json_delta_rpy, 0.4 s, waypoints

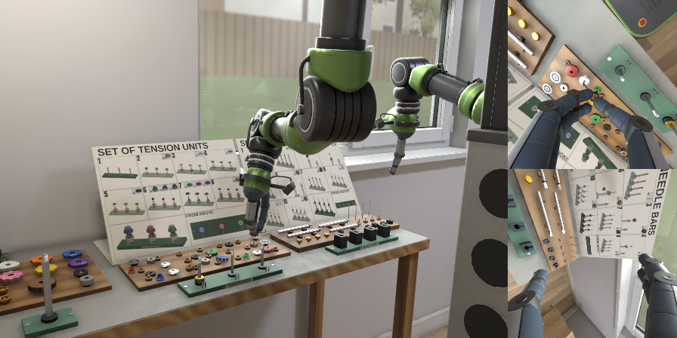R 457 -267 256, 69 -8 -72, 72 4 69, 126, tips 0 -75 146, 12 74 147, -12 74 147. L 435 153 97, 22 -9 -97, -63 75 -21, 0, tips 0 10 145, 12 -8 146, -12 -7 146. Base. Camera -420 669 423, 84 -50 -19, -51 -86 2

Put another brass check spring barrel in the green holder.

{"right": {"position": {"x": -0.6, "y": 0.2, "z": 0.3}, "thumb": {"thumb_x": 0.0, "thumb_y": 0.1, "thumb_z": 0.0}, "index": {"index_x": 0.0, "index_y": -0.1, "index_z": 0.0}, "middle": {"middle_x": 0.0, "middle_y": -0.1, "middle_z": 0.0}}, "left": {"position": {"x": -25.7, "y": 3.6, "z": 4.0}, "rotation": {"roll": 3.4, "pitch": 8.8, "yaw": -37.3}, "thumb": {"thumb_x": 0.0, "thumb_y": -6.1, "thumb_z": -2.4}, "index": {"index_x": 0.0, "index_y": 5.6, "index_z": -2.3}, "middle": {"middle_x": 0.0, "middle_y": 5.3, "middle_z": -2.1}}, "base": {"forward": -0.4, "left": 0.3, "turn_left": 0.0}}
